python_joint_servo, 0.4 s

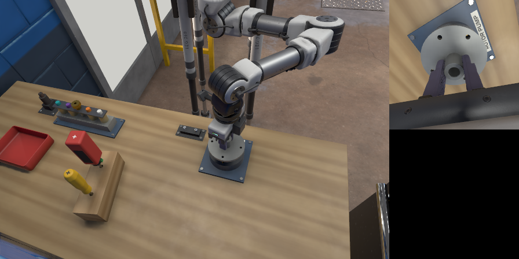R joints -64 97 79 111 79 98 66, 686 59 92, -1 0 -100, -91 42 1, 27. Torso joints 589. Base. Camera 1073 80 681, -57 -16 -80, -14 99 -10
arm.servo_j([-1.117, 1.696, 1.377, 1.945, 1.376, 1.707, 1.154])
arm.gripper.move(0.027)
torso.move(0.589)
base.move(0.000, 0.000, 0.000)

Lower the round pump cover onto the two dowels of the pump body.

arm.servo_j([-1.117, 1.692, 1.380, 1.945, 1.381, 1.706, 1.166])
arm.gripper.move(0.015)
